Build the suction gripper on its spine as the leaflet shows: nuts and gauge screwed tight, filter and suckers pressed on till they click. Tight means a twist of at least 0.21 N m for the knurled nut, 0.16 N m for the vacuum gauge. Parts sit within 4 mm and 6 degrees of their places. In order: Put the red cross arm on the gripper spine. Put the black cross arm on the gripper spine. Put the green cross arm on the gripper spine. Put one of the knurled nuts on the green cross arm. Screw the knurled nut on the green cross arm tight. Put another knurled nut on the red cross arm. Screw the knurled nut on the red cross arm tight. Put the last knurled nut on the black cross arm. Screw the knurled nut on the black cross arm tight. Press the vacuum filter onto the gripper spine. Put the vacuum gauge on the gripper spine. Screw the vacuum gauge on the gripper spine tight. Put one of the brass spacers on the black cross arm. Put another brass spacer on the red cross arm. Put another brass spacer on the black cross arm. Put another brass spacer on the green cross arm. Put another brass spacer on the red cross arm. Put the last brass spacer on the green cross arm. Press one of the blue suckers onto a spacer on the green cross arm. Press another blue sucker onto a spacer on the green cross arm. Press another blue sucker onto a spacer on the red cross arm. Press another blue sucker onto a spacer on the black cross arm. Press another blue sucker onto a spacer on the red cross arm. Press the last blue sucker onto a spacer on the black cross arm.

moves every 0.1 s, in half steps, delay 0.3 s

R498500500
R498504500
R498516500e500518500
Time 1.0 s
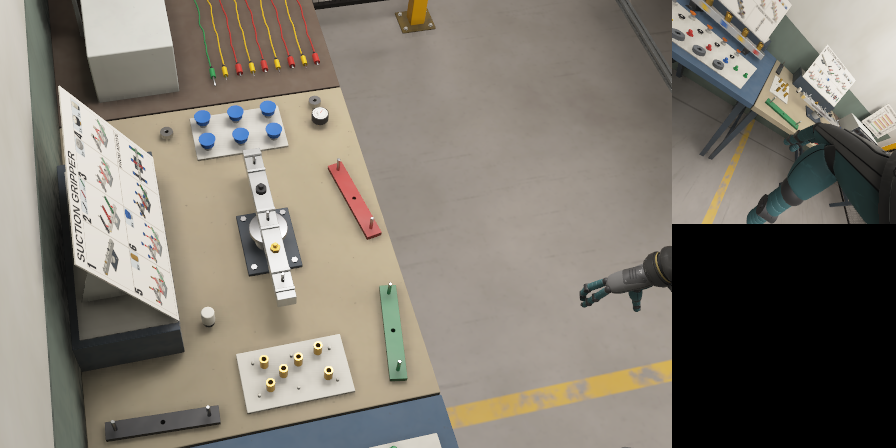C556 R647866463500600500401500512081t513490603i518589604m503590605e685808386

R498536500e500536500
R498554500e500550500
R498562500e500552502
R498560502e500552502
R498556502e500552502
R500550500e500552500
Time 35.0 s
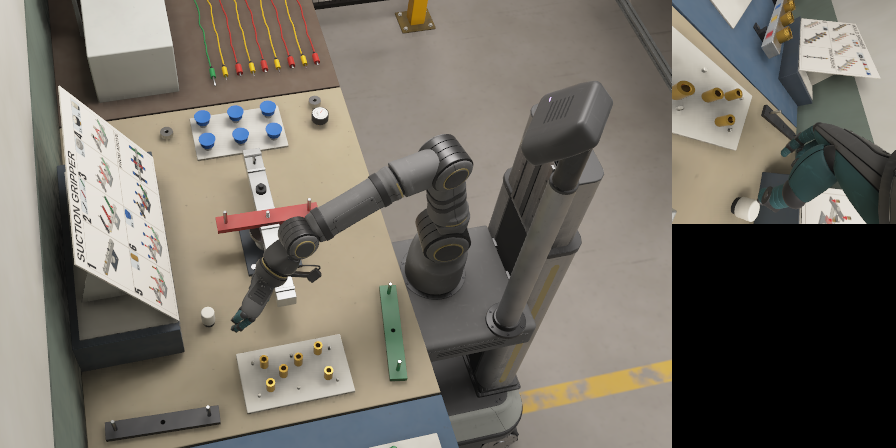C556 R470890463457589515466500406032t513509605i513570606m506537562e566831518

R445530421498448514500e394544494
R432534411498466508500
R426538403
R420542399
R420544399
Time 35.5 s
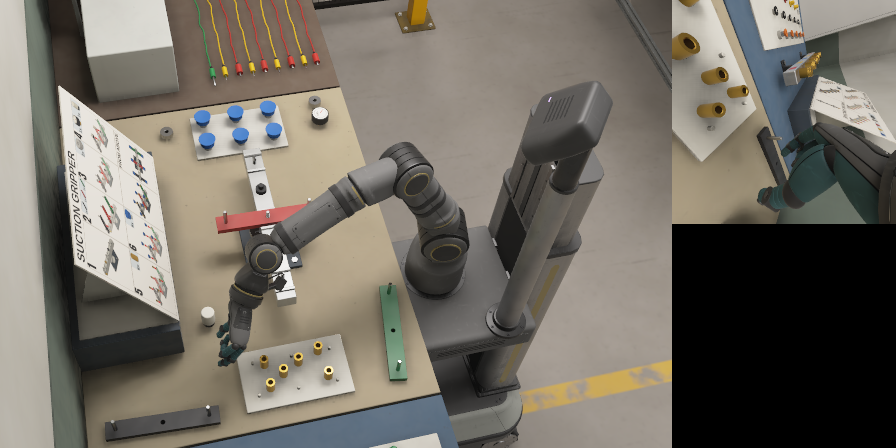C556 R459896445445583491516500401032t513509605i513570606m506537562e543839515

R426542407
R437538421
R455534445
R471532468
R484524486
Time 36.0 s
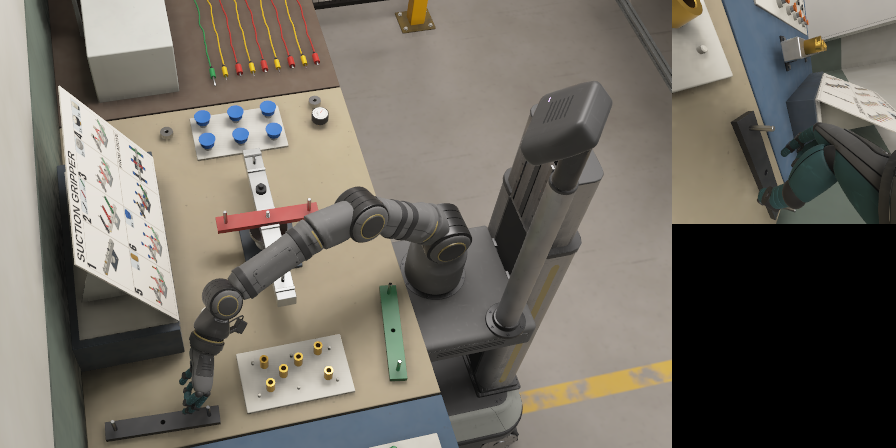C556 R444904426446583490518500402032t513509605i513570606m506537562e527854503

R490516496
R494508500
R496504500
hold
hold
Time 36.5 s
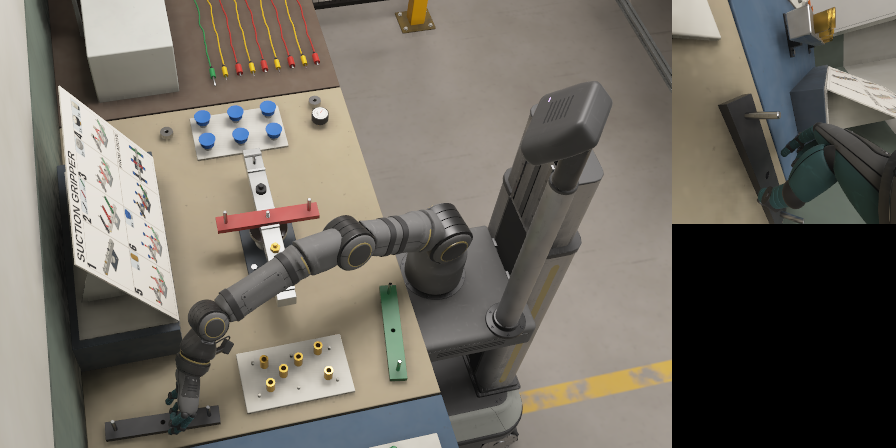C556 R439910420445583490518500402032t513509605i513570606m506537562e522867495

hold
hold
hold
R500498502
R500498504
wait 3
R494508500
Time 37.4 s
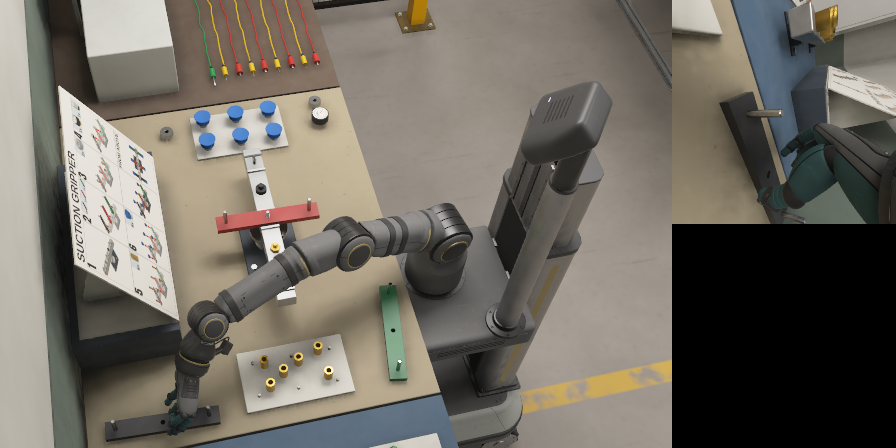C556 R438911421445583490518500402032t513509605i513570606m506537562e522868495

R486518498t500502500i500498500
R482526496t500504500i500496500
R484524496t500504500i500496500
R490516498t500504500i500495500
R494506500t500504500i500495500
Rt500504500i500494500
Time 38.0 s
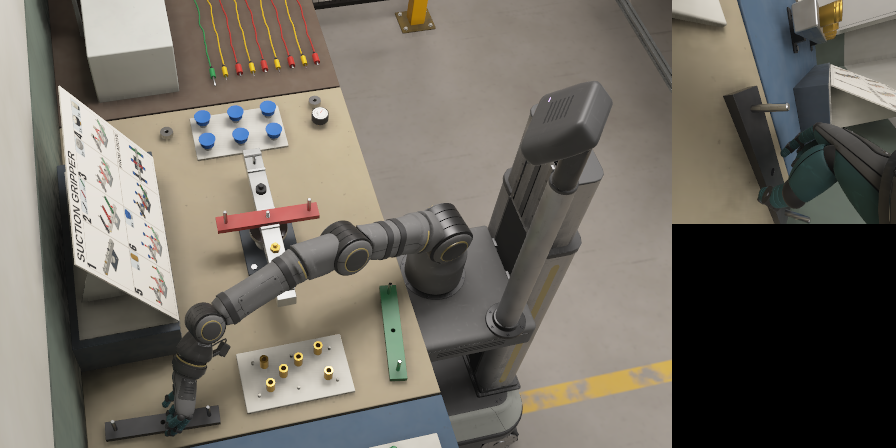C556 R437913420445583490518500402030t513510605i513568606m506537562e520872494

Rt500504500i500499500
Rt500504500
Rt500501500i500497500
Rt501515496i502481495m500500499
R500496502t502529490i504468488m500500497
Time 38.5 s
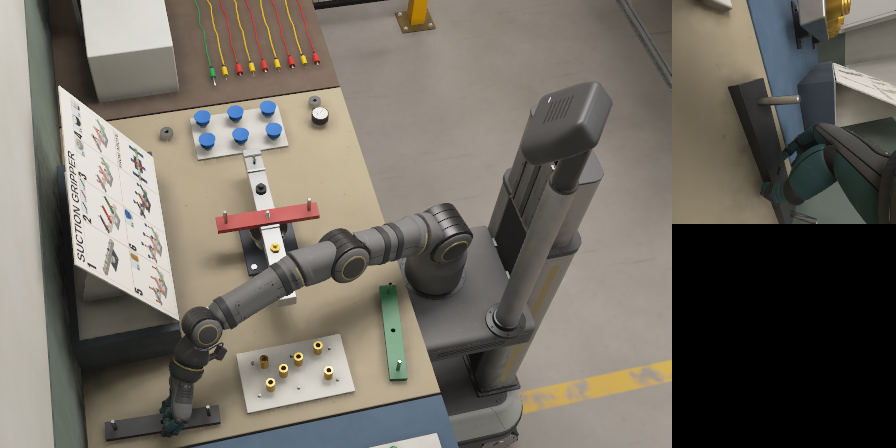C556 R435915420445583490518500402021t513516605i513563606m506537562e519875492

R500482504t504539483i506461480
R504462506m500500497
R512430516t504539483i504461480m500500497
R523406530t505539482i505462480
R531386541m500500497
R537380547
R539378549
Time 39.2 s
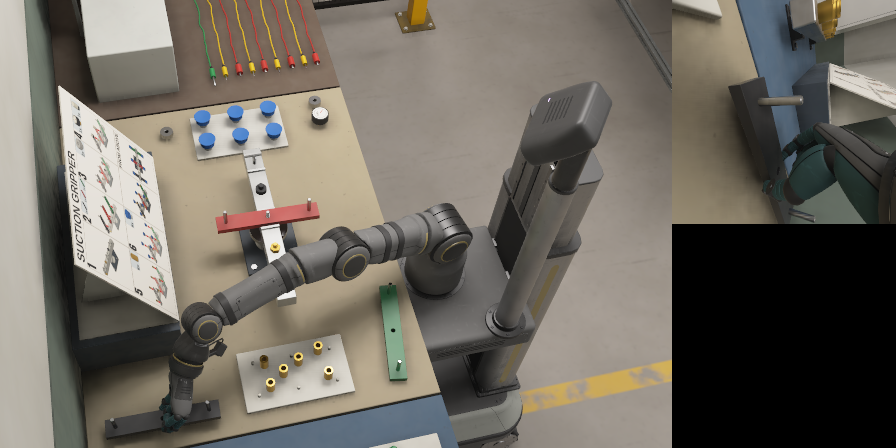C556 R436908421445583490518500402018t513518604i514560605m506537557e521869495

R541378549m500500498
R547380551
R553384551
R565392551500500500500m500501499
R577404551
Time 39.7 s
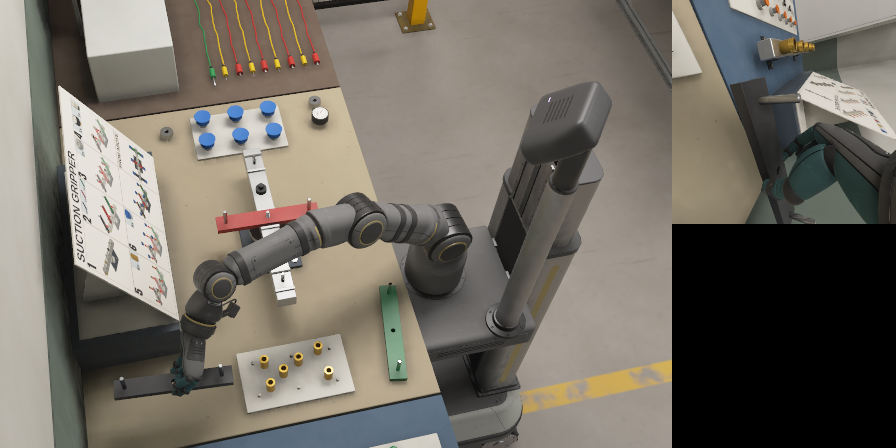C556 R443886430445583490518500402018t514518604i513560605m506537555e528855501

R591422548
R597446544
R583482533
R560514523
R532536513
